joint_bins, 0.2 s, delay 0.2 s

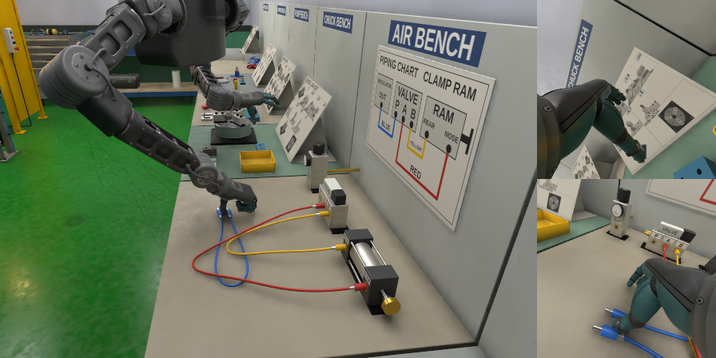R joints 20 74 -81 112 56 -6 14, 280 -235 868, -18 28 -94, 82 57 1, 47, tips 15 4 123, 15 89 124, 6 43 74, -10 41 66. L joints -53 24 -41 132 84 92 -102, 171 260 1023, 25 66 -71, -75 -34 -57, 96, tips 15 12 123, 21 -106 124, 4 -106 125, -13 -107 122. Torso joints 535. Base. Camera 710 -1111 1445, -32 84 -44, 93 36 1

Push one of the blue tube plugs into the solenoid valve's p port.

131 125 127 126 130 126 128 123 128 128 128 128 128 128 128 128 128 128 128 128 128 128 128 128 128 128 128 255 128 128 128 128 128 128 128 128 128 128 128 128 128 128 128 128
